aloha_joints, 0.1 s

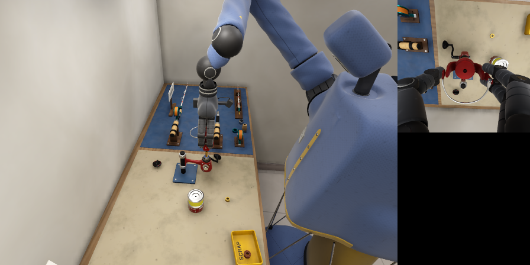R joints 134 21 -102 129 -66 34 101, 495 27 216, 0 0 -100, -18 98 0, 77, tips 0 -52 176, 15 48 178, -15 48 178. Torso joints 512. Camera 327 718 781, 22 -76 -61, -96 -28 0
[2.334, 0.360, -1.778, 2.251, -1.153, 0.594, 1.766, 0.51, 0.000, -0.052, 0.176, 0.015, 0.048, 0.178, -0.015, 0.048, 0.178, 0.512]

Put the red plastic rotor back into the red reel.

[2.324, 0.356, -1.792, 2.262, -1.139, 0.571, 1.775, 0.41, 0.000, -0.042, 0.175, 0.015, 0.041, 0.177, -0.015, 0.041, 0.177, 0.513]
